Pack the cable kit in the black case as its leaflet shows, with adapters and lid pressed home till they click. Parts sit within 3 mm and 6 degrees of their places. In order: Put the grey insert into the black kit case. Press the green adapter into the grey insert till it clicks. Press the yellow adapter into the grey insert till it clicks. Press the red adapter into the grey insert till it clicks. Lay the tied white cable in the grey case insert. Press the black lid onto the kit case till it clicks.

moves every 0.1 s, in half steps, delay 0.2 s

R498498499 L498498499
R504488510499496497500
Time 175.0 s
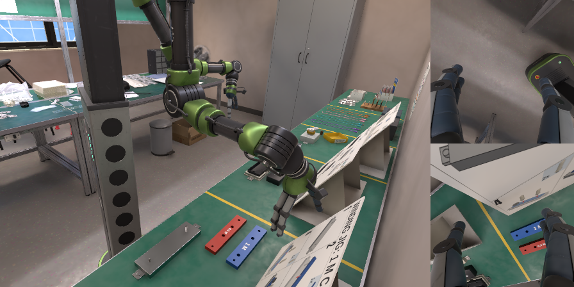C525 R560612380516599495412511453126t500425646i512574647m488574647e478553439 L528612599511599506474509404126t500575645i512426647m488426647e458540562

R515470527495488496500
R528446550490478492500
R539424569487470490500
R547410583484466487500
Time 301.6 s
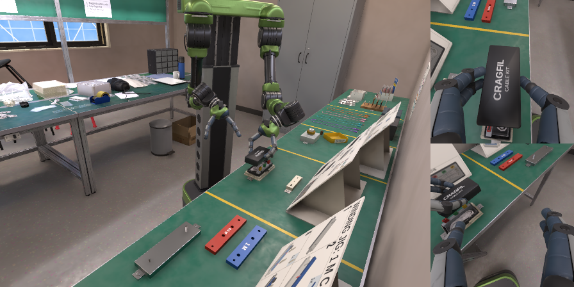C525 R514610512513565425401500483126t500425646i512574647m488574647e477605631 L553621490461571441418502557054t500536645i512464647m488465646e584593598

B493525492
B494520494
B496516495
B497511496
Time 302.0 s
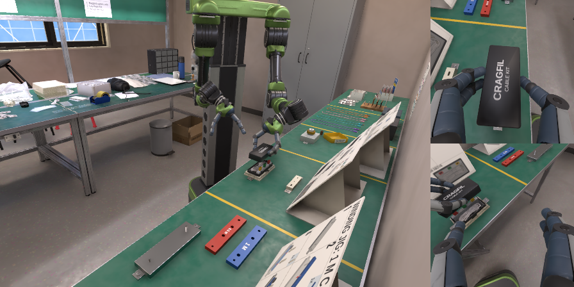C525 R520610520511565424401500485126t500425646i512574647m488574647e485605639 L557621497459571442419502559054t500536645i512464647m488465646e591593604

B498505498
hold
hold
hold
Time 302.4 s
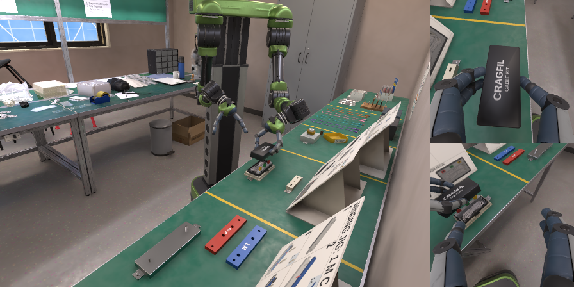C525 R521610522511565424401500486126t500425646i512574647m488574647e487605642 L559621498459571442420502560054t500536645i512464647m488465646e593593605

hold
hold
L501504488
L501510471499500498500
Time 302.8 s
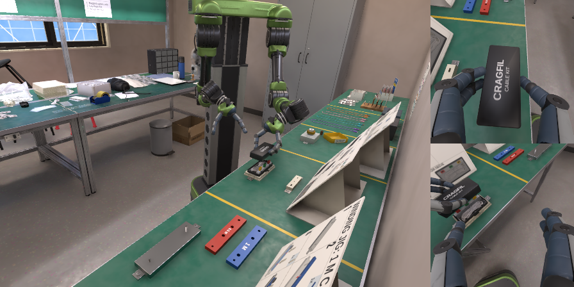C525 R521611521511565424401500486126t500425646i512574647m488574647e487605642 L558621498459571443420502560054t500536645i512464647m488465646e593593605

L498522456
L499530454
L500534467
L502532484
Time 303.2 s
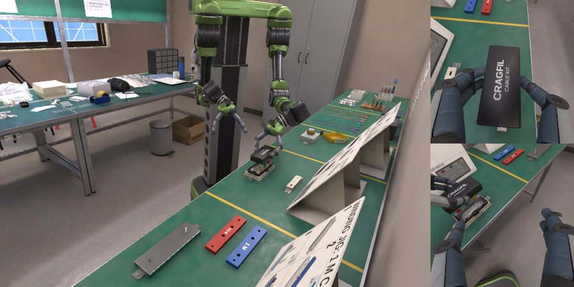C525 R521611522511565424401500486126t500425646i512574647m488574647e487605642 L558624492459571442420503560054t500536645i512464647m488465646e593589600

L500524498
hold
L500504502
hold
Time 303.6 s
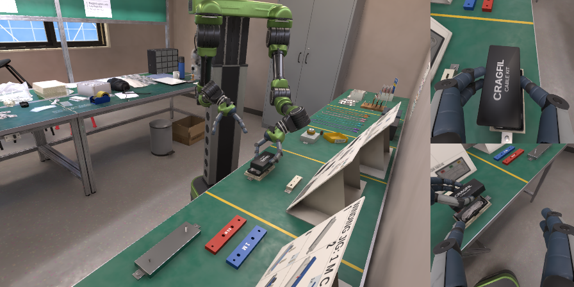C525 R521611522511565424401500486126t500425646i512574647m488574647e487605642 L558628490459571442420503560054t500536645i512464647m488465646e593588598

hold
hold
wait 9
L499498522
L497502538498500500500
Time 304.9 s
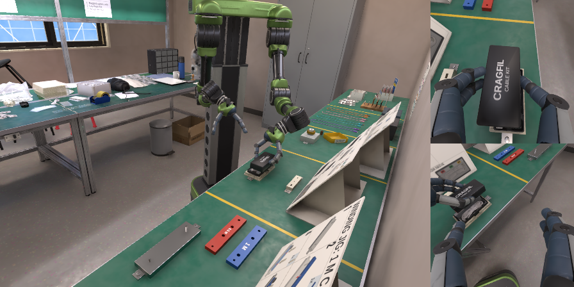C525 R521611522511565424401500486126t500425646i512574647m488574647e487605642 L558629490460571442420503560054t500536645i512464647m488465646e593588598

L495506548
L495512546
L496520532
L500526518
